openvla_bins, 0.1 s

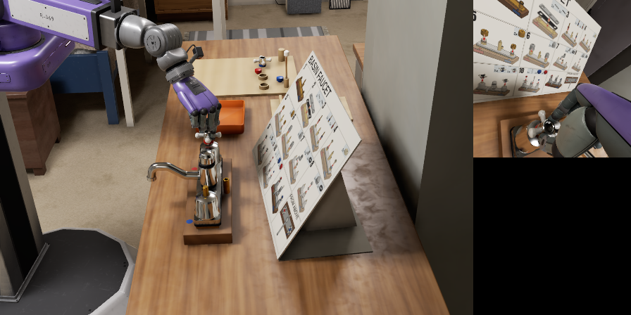R -66 -57 1413, 3 85 53, 71 36 -61, 2, tips 16 30 122, 16 62 122, 7 33 70, -8 29 64, -17 31 57. Camera 824, -4 -85 -53

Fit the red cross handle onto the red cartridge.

128 128 128 128 129 129 0 126 121 130 127 134 130 128 128 128 128 128 128 128 128 128
